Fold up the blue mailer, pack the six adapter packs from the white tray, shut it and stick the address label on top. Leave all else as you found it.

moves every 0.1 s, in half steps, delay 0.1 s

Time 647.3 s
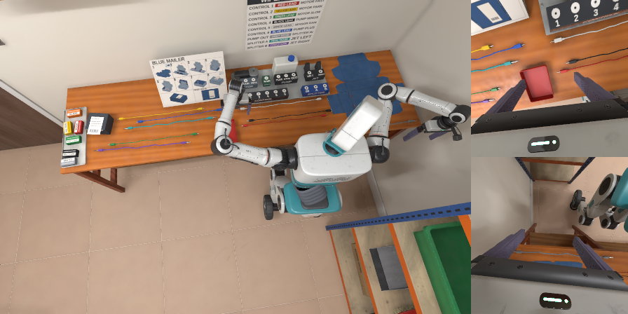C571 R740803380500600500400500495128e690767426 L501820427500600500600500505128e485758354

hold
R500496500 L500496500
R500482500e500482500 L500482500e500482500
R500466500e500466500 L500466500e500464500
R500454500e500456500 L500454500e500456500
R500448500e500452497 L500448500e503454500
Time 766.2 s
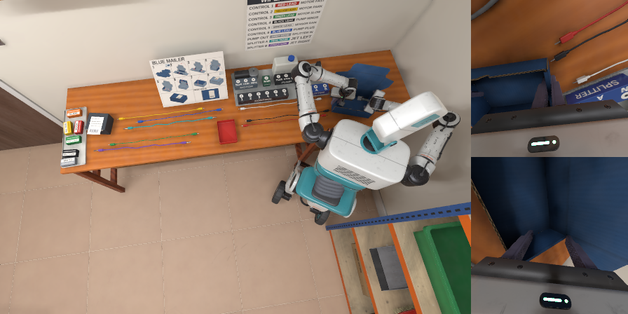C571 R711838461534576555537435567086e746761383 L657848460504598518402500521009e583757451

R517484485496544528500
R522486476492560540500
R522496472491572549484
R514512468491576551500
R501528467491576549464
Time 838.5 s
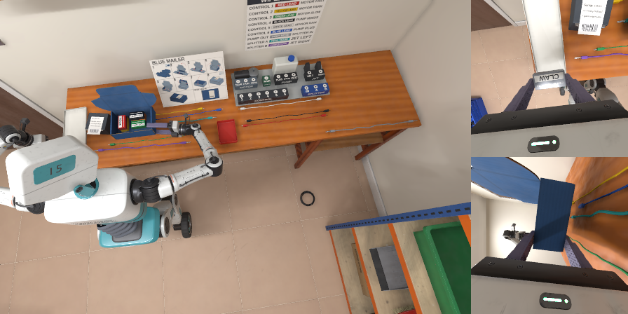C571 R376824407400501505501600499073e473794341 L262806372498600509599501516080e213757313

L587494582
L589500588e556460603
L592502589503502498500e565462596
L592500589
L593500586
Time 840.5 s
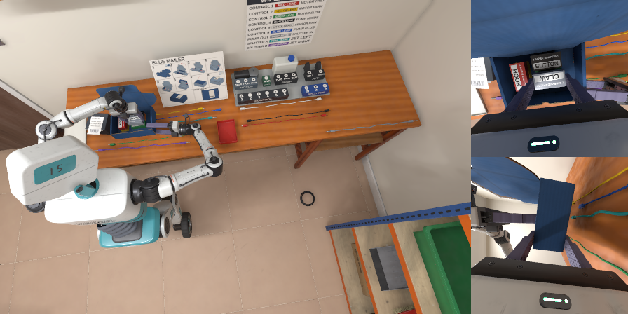C571 R376823407400501505501600499073e473794341 L359818415498599510599500513080e295749369

L500526500
hold
L499500498
hold
hold
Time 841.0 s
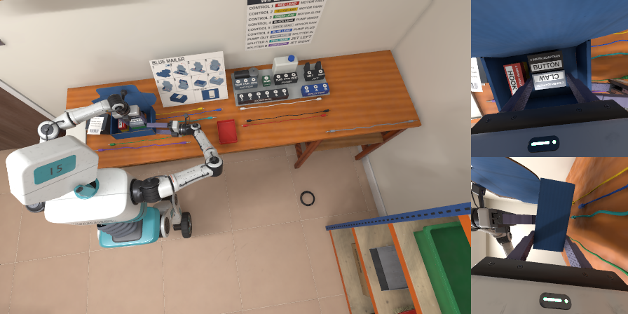C571 R376823407400502505501600500073e473794341 L358823415498599510599500513090e295752370

hold
hold
L500470500
L497442500500500500460
L484440499500500500460
L464456499499500498460
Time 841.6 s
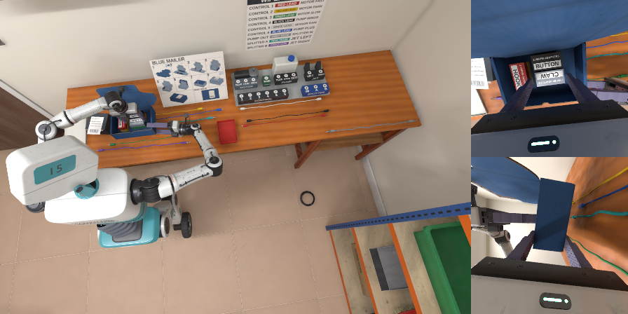C571 R376823407400501505501600499073e473794341 L357813415498599510599501513082e294748369

L439474495494500499460
L417490491490500500467
L407498491489500498500
L406502490486500498500e421502491
L419508490
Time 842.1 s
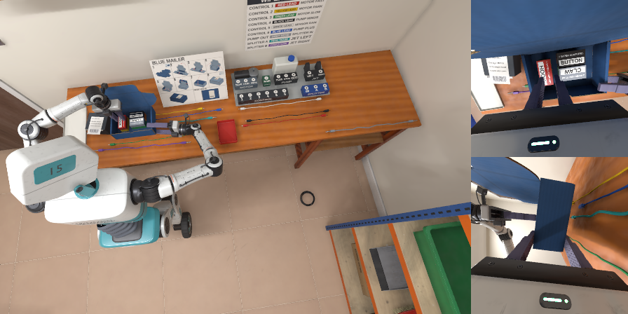C571 R376824407400501505501600499073e473794341 L338810414500600504599500513027e279747368

L435518493496500501500
L459542495
L480560500
L493560500498500501500
L499550498
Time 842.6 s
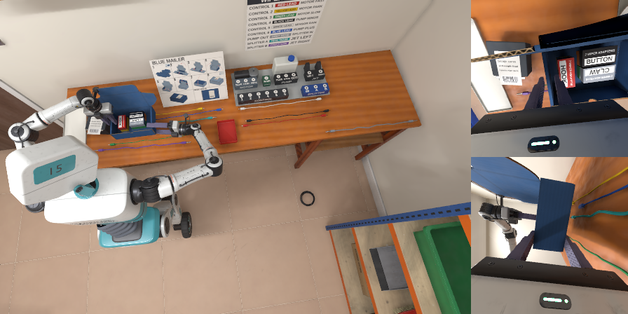C571 R376824407400502505502600499073e473794341 L325820413500600500599500513027e265751367

L499538498
L500528500
L500514500
hold
L500500500
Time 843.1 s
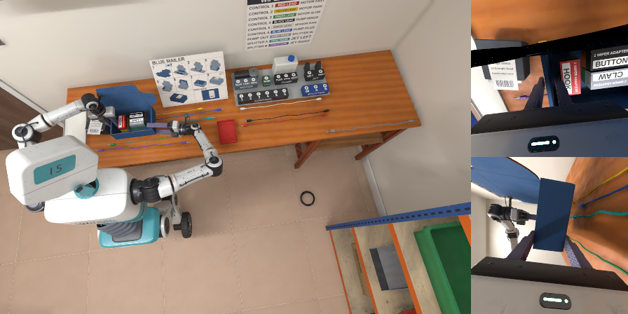C571 R376824407400502505501600499073e473794341 L325828413500600500599500513027e265755368

L500500500500500500473
hold
hold
hold
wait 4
R497488500501500502500 L497492500
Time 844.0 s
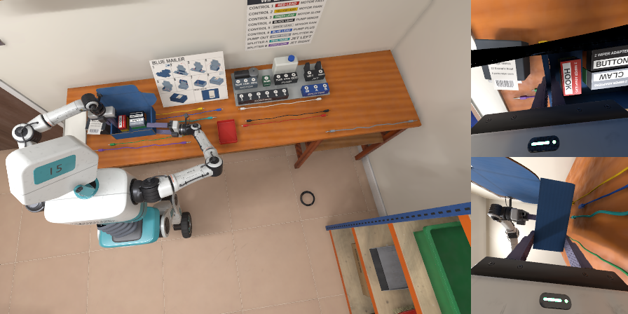C571 R376824407400502505501600499073e473794341 L325828413500600500599500513009e265755368

R492478499500500500500 L491482501
R473466497 L471468501
R452460495501502502500 L451460501500502503500
R439458495501502502500e497490512 L438458500
R436464494501502502500 L436464500500502500500
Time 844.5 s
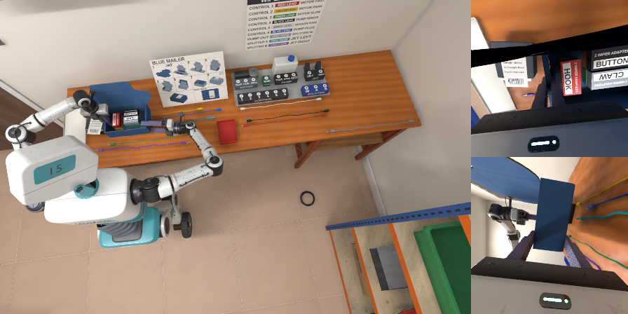C571 R367815406400502507502600499073e474791342 L316820413500600499599500511009e258752365

R446476497 L445478503e466486480
R460490497501500502500 L461490501500500503500
R482496496 L480498500500500503500
R496498498
hold
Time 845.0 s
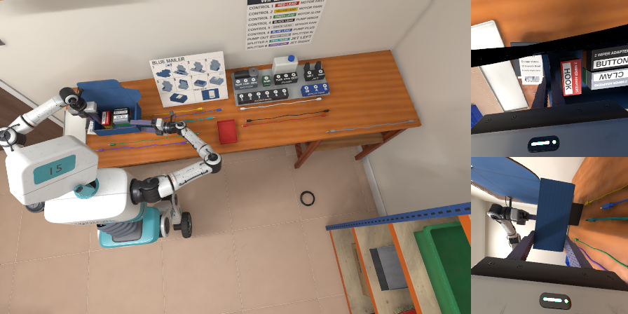C571 R358812406400502508502600499073e472792344 L307817413500600499600500509009e252751362

hold
hold
B499500504
B498500510
B496500516
B495500523
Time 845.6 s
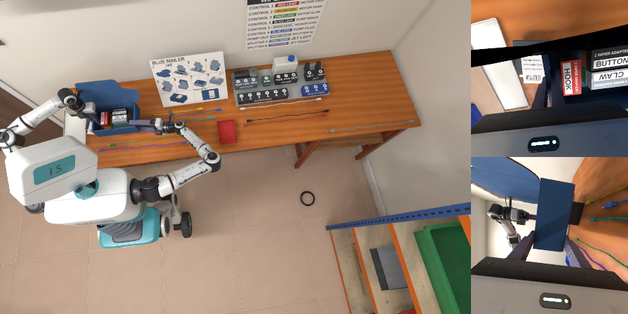C571 R356812406400502506502600499073e471792346 L305817412500600499599500512009e251751360

R499498498 B493500530
L497500500 B492500536
B491500542
L499498498 B489499547
B488499553
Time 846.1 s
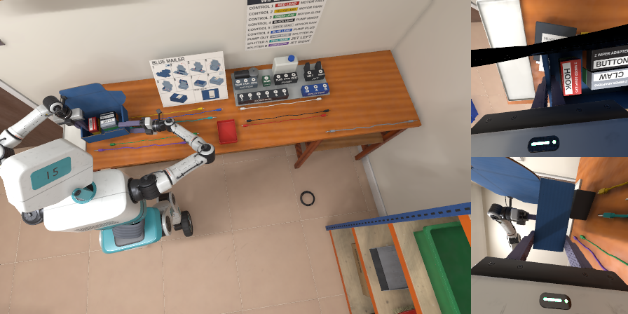C571 R341812401400502493502600499073e464792356 L289817401500600499597500525009e244751344

R500498497 L499498498 B487499558
B486499563
B485499567
B484499571
B483499574
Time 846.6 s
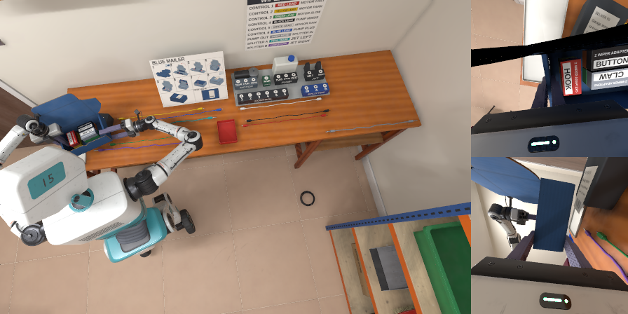C571 R316812389405502469502600500073e447792374 L266817376500600499588500547009e236751311

B483499577
B482499580
L499500498 B482499582
B482498582
R502498499 B481498583
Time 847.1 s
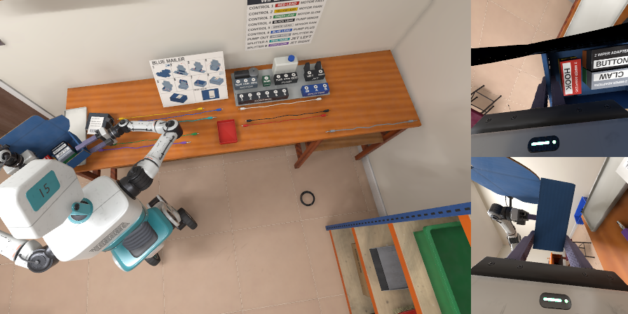C571 R289812365419502442502600501073e419792390 L246817337501600499570500571009e236751267

B481499583
B482499583
B482499582
R501498502 B482498581
L500498500 B482498578
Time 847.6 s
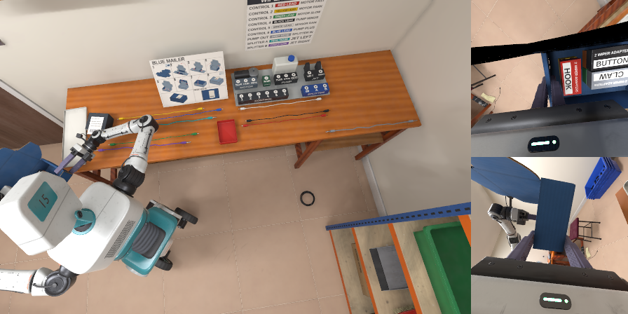C571 R271812332441502419502600501073e387792397 L238817292501600500544500590009e251751223

B483499575
B484499572
B485499569
B485499565
B486500561
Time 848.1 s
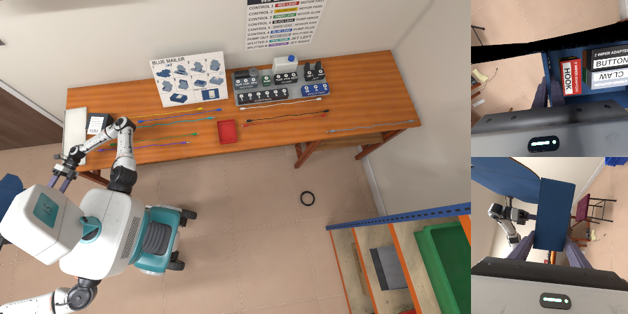C571 R264812301465502406501600502073e357792394 L244817253501600500517500598009e276751189

B488500556
B489499550
L498500501 B490499544
R502498503 B491500539
B493500533
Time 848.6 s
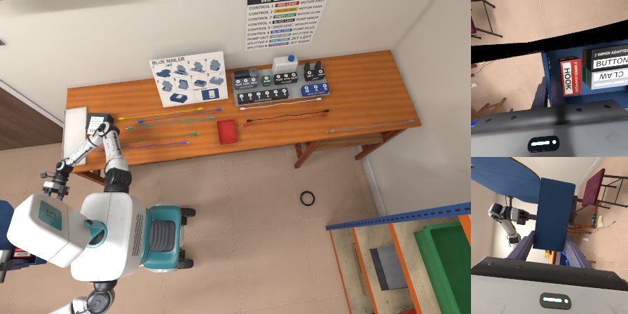C571 R265812278484502401501600502073e336792387 L254817227501600500498500600009e299751170

B494500526
L498500501 B496500519
R502498503 B497500513
L498500501 B499500506
B498500502
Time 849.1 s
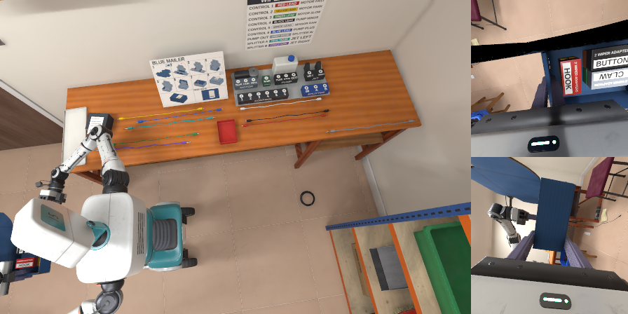C571 R266812269492502400501600502073e328792383 L259817217501600500490500600009e311751163

B493500500
B487500500
B481500500
B475500500
B469500500
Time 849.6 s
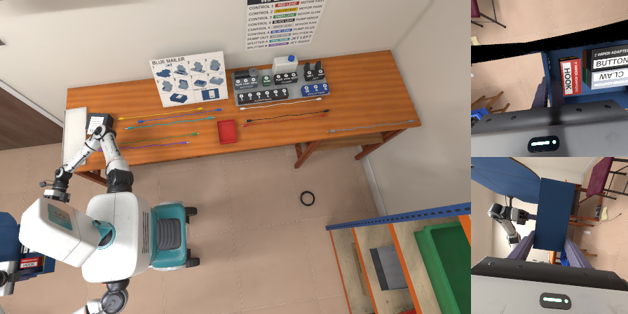C571 R272812269492502400501600502073e332792383 L266817218501600500490500600009e316751164

B463500500
B458500500
B454500500
L500498500 B450500500
R501498502 B445500500
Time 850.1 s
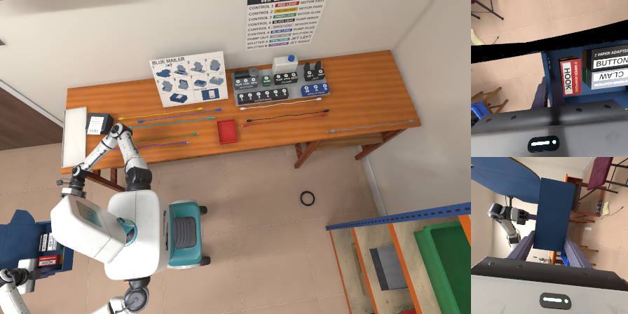C571 R298812272492502400501600502073e359792386 L291817221501600500490500600009e342751166

B441500500
B438500500
B435500500
B432500500
B430500500
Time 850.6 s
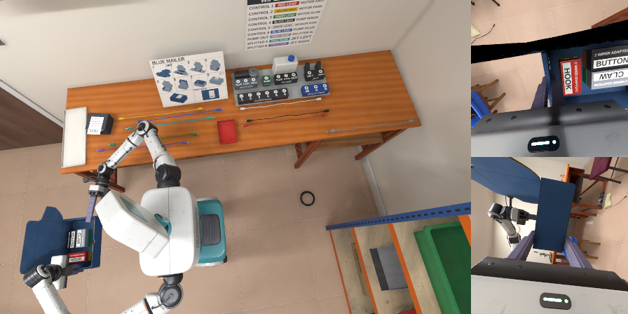C571 R332812275492502400501600502073e394792389 L325817224501600500490500600009e377751170

B429500500
B429500500
B428500500
B428500500
B428500500
